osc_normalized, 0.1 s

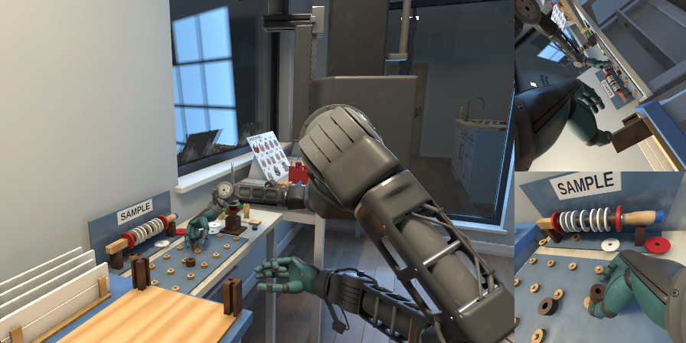R 484 -349 27, -7 69 -72, 93 -22 -29, 31, tips 15 15 124, 15 79 125, 6 43 75, -10 40 66. L 188 42 129, 97 23 -2, -23 97 -1, 45, tips 15 -17 124, 24 -77 126, 7 -77 125, -10 -40 66. Base. Camera 90 781 557, 14 -97 -22, -99 -15 0

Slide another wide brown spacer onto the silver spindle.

[0.000, 0.004, -0.004, 0.000, 0.000, 0.000, 0.34, 0.000, 0.000, 0.000, 0.000, 0.000, 0.000, 0.000, 0.000, 0.000, 0.000, 0.000, 0.000, 0.000, 0.000, 0.000, 0.000, 0.000, 0.000, 0.06, 0.000, 0.000, 0.000, 0.000, 0.000, 0.000, 0.000, 0.000, 0.000, 0.000, 0.000, 0.000, 0.000, 0.000, 0.000]
